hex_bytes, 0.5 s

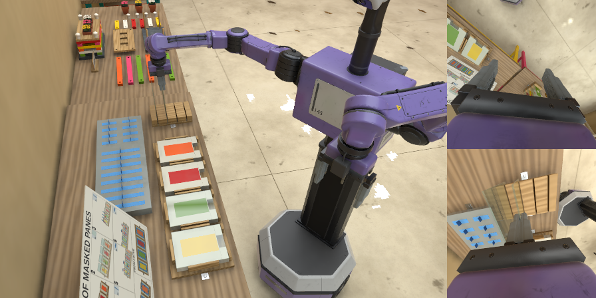R -255 911 1393, 2 100 1, 97 -2 23, 2. L 281 630 554, 0 100 0, 72 0 -70, 94. Base. Camera 1054, 2 68 73, 100 -2 0

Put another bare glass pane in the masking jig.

8038006AF800800800FEC800800800800800800000800800800
